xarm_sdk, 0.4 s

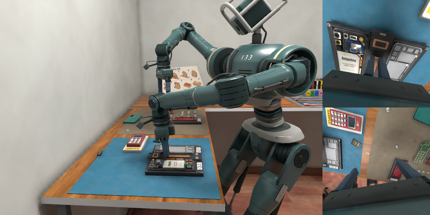R 362 -263 210, 1 0 -100, 0 -100 0, 110. L 468 54 29, -11 5 -99, -43 -90 0, 11. Base. Camera 756 898 429, -30 -92 -23, -95 32 -4
right.set_servo_cartesian([362.5, -262.6, 210.4, -179.8, -0.4, -0.1])
right.set_gripper_position(850)
left.set_servo_cartesian([468.1, 54.3, 29.2, 179.7, 6.7, -25.2])
left.set_gripper_position(88)
base.move(0.0, 0.0, 0.0)

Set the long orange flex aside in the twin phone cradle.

left.set_servo_cartesian([468.2, 54.0, 28.7, 179.7, 6.7, -25.2])
left.set_gripper_position(127)
base.move(0.0, 0.1, 0.0)
